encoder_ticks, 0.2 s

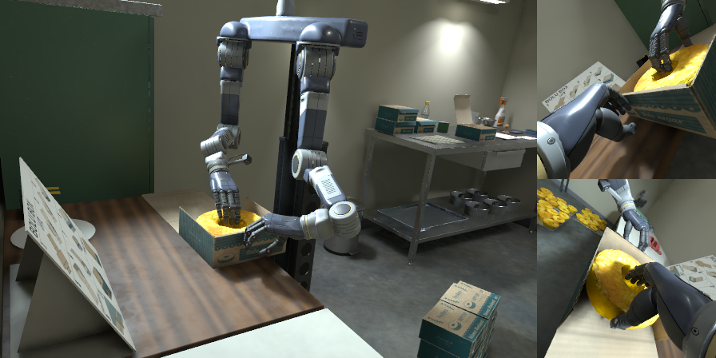R joints -45 9 -1 82 28 -45 -36, 347 180 875, 8 23 -97, 32 92 24, 84, tips 15 -4 125, 21 95 126, 4 95 125, -13 96 122, -27 96 107. L joints 53 22 10 55 61 -104 -110, 403 377 877, 35 -42 -84, -54 64 -55, 26, tips 15 -27 125, 21 -68 125, 3 -67 125, -13 -68 121, -27 -70 109. Torso joints 705. Base. Camera 1044 1113 1358, -64 -71 -29, -76 65 8
1538,2145,2036,2981,2364,1530,1634,84,15,-4,125,21,95,126,4,95,125,-13,96,122,-27,96,107,2654,2295,2161,2675,2746,859,792,26,15,-27,125,21,-68,125,3,-67,125,-13,-68,121,-27,-70,109,705,0,0,2048

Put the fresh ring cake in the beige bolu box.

1540,2152,2035,3035,2339,1474,1671,88,15,-5,125,21,97,126,4,97,125,-13,98,122,-28,98,106,2635,2283,2173,2739,2763,880,859,25,15,-27,124,20,-68,125,3,-67,125,-13,-68,121,-27,-69,109,705,0,0,2048
